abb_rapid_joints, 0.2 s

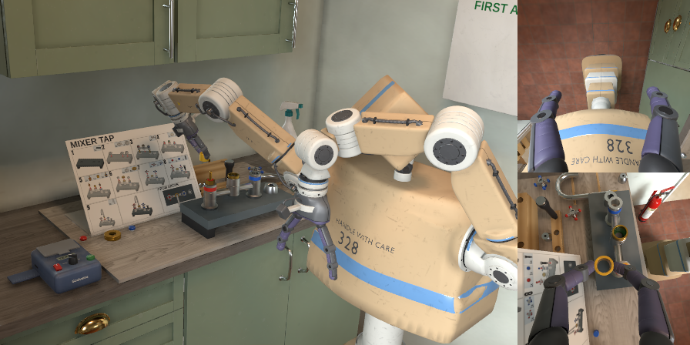R joints -34 140 -78 64 -22 80 -3, 17 -736 243, -52 9 -85, 19 98 -1, 22, tips 0 -19 145, 0 19 146. L joints 155 -15 -112 83 -49 66 -69, 283 -32 273, 0 0 -100, 0 -100 0, 126, tips 0 75 146, 0 -74 147. Torso joints 518. Base. Camera 1099 684 864, -64 -68 -35, -74 67 6
T_ROB_R: MoveAbsJ [-33.6,139.7,-78.4,64.0,-22.5,79.9,-3.3], vmax, fine, tool0;
T_ROB_R: g_MoveTo 22.0;
T_ROB_R: Set_thumb [0.0,-19.5,145.4];
T_ROB_R: Set_index [0.0,19.1,146.0];
T_ROB_L: MoveAbsJ [155.3,-14.8,-112.2,83.1,-49.4,65.5,-69.4], vmax, fine, tool0;
T_ROB_L: g_MoveTo 126.1;
T_ROB_L: Set_thumb [0.0,74.6,146.0];
T_ROB_L: Set_index [0.0,-74.1,146.5];
Set_torso [517.5];
Set_base [0.0,0.0,0.0];

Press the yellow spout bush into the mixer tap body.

T_ROB_R: MoveAbsJ [-28.8,137.9,-84.2,65.8,-25.7,82.5,-1.6], vmax, fine, tool0;
T_ROB_R: g_MoveTo 7.1;
T_ROB_R: Set_thumb [0.0,0.9,136.5];
T_ROB_R: Set_index [0.0,-11.6,130.9];
T_ROB_L: MoveAbsJ [155.3,-14.8,-112.3,83.0,-49.4,65.5,-69.5], vmax, fine, tool0;
Set_base [-0.2,0.0,0.0];
